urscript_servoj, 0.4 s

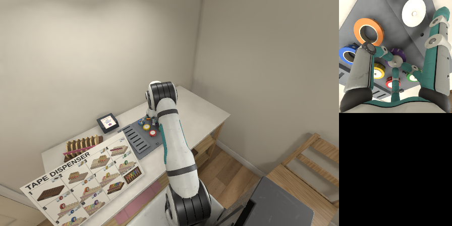R joints 27 53 76 0 51 157, 636 -288 816, 0 0 -100, -100 7 0, 28, tips 0 -22 132, 105 -34 136, 13 18 132, -13 18 132, -100 -32 139. Torso joints 647. Base. Camera 4 129 1599, 54 -50 -68, -67 -74 0
servoj([0.4654, 0.9236, 1.3347, 0.0012, 0.8821, 2.7459])
rq_move(209)
set_thumb([0.000, -0.022, 0.132])
set_index([0.105, -0.034, 0.136])
set_middle([0.013, 0.018, 0.132])
set_ring([-0.013, 0.018, 0.132])
set_little([-0.100, -0.032, 0.139])
set_torso([0.647])
set_base([0.000, 0.000, 0.0000])

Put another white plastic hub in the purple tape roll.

servoj([0.4662, 0.9271, 1.3340, 0.0013, 0.8786, 2.7450])
rq_move(232)
set_thumb([0.000, -0.020, 0.131])
set_index([0.106, -0.035, 0.136])
set_middle([0.013, 0.016, 0.131])
set_ring([-0.012, 0.014, 0.130])
